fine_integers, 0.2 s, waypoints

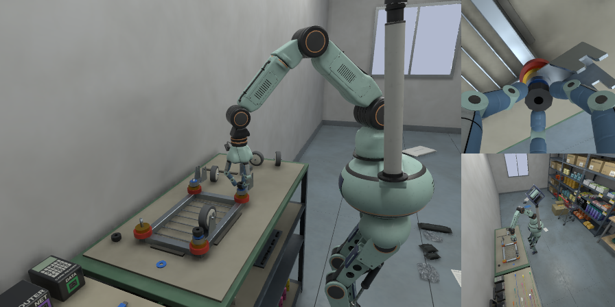R 422 295 107, 0 0 -100, -92 -40 0, 29, tips 0 -21 147, 20 11 147, -20 12 147. Base. Camera 18 1272 607, 39 -86 -34, -92 -40 -4
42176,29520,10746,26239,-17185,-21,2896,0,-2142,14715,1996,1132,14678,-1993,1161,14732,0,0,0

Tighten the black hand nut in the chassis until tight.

42180,29523,10737,26088,-17413,-22,1311,0,-1742,14615,1637,957,14660,-1493,860,14532,-1,-10,0
